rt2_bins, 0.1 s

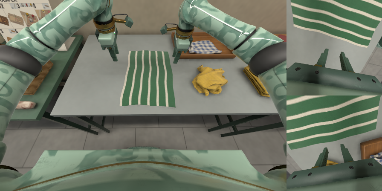R 605 -174 921, 4 -2 -100, 100 -5 5, 41. L 566 133 969, 9 -1 -100, -100 0 -9, 38. Base. Head 0 60. Camera 169 0 1271, 50 0 -87, 0 -100 0

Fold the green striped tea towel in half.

0 127 127 128 128 131 129 161 128 128 128 128 128 128 167 128 128 128 128 128
